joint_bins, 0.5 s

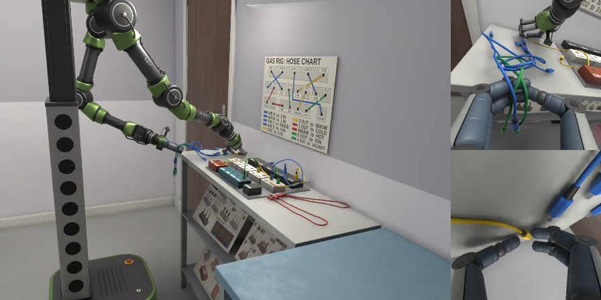R joints -19 31 39 -33 -36 -61, 728 20 859, 45 55 -70, -51 81 30, 16, tips 0 -17 129, 12 16 130, -12 16 130. L joints -26 -26 94 114 -26 -6, 427 39 890, 90 -17 -40, -10 -98 19, 0, tips 0 4 129, 12 -2 131, -12 -3 130. Torso joints 744. Base. Camera -108 -1627 1334, 41 88 -24, 91 -41 3

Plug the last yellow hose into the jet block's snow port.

128 130 123 126 130 131 1 128 132 128 128 125 128 128 122 128 128 128 128 128 128 128 0 128 128 128 128 128 128 128 128 128 128 128 128 128
